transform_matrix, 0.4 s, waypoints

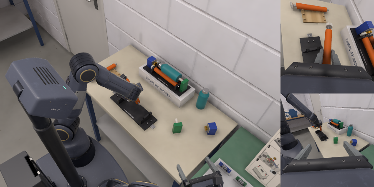R 357 -304 270, 37 88 -30, 92 -39 -2, 110. L 477 249 103, 38 55 -74, 92 -26 28, 25. Base. Camera -47 -468 1176, 40 49 -78, 78 -63 1
right matrix: 0.137 0.921 0.365 0.357 0.272 -0.389 0.880 -0.304 0.953 -0.021 -0.303 0.270; gripper: 0.110
left matrix: 0.042 0.924 0.379 0.477 0.790 -0.263 0.554 0.249 0.611 0.276 -0.741 0.103; gripper: 0.025
base: 0.000 0.000 0.000

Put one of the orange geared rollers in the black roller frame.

right matrix: 0.136 0.921 0.365 0.357 0.272 -0.389 0.880 -0.304 0.953 -0.020 -0.303 0.269
left matrix: -0.163 0.966 0.198 0.469 0.792 0.009 0.611 0.198 0.589 0.257 -0.767 0.081; gripper: 0.014
